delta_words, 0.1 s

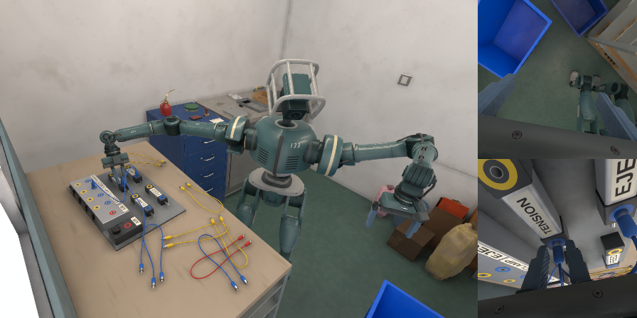R -493 755 965, 34 82 -45, 79 0 61, 24. L 534 575 577, 0 100 0, -95 0 30, 110. Base. Camera 817, 4 52 85, 100 -8 0

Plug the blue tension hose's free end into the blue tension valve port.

R left 1 up 6 away 2 B500500500
